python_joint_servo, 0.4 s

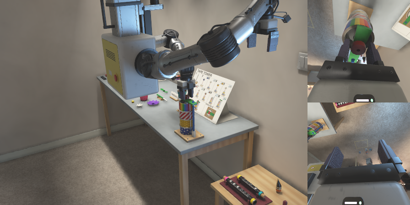R joints 162 72 -136 103 114 -109 27, 387 -472 607, 0 0 -100, 0 -100 0, 94. L joints 93 19 -113 125 79 -70 24, 340 30 252, 0 0 -100, 99 12 0, 46. Torso joints 496. Base. Camera -429 -1286 834, 36 85 -37, 91 -41 -7
right.servo_j([2.833, 1.249, -2.374, 1.793, 1.990, -1.910, 0.464])
right.gripper.move(0.094)
left.servo_j([1.621, 0.332, -1.977, 2.188, 1.375, -1.225, 0.426])
left.gripper.move(0.046)
torso.move(0.496)
base.move(0.000, 0.000, 0.000)

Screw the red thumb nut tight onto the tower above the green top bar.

left.servo_j([1.622, 0.332, -1.976, 2.189, 1.376, -1.225, 0.427])
left.gripper.move(0.027)
